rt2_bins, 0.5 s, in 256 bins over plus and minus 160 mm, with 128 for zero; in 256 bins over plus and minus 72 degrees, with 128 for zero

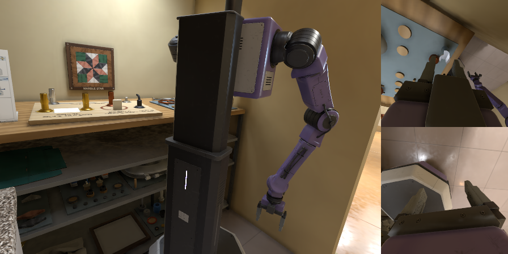R 199 -242 420, 0 0 -100, 0 -100 0, 94. L 628 212 951, 0 0 -100, 0 -100 0, 43. Base. Camera -688 -356 1082, 80 54 -27, 58 -81 7

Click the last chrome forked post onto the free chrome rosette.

0 128 128 128 128 128 128 0 129 127 90 128 128 127 139 128 128 128
